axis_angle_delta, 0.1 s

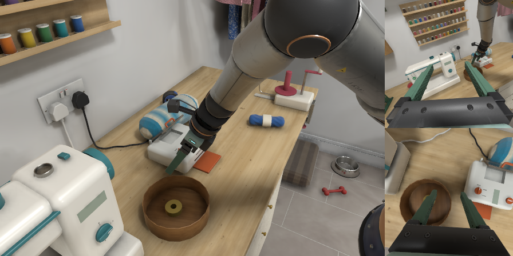R 408 -461 112, 42 -29 -86, -58 -82 -1, 60. L 395 -1 360, 45 -89 -7, -88 -43 -18, 80. Camera 482 57 580, -19 -80 -57, -97 25 -3

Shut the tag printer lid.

right position: -1.3 -5.2 1.2; rotation: -0.15 -0.23 -0.96 3.6
left position: 0.0 0.0 0.0
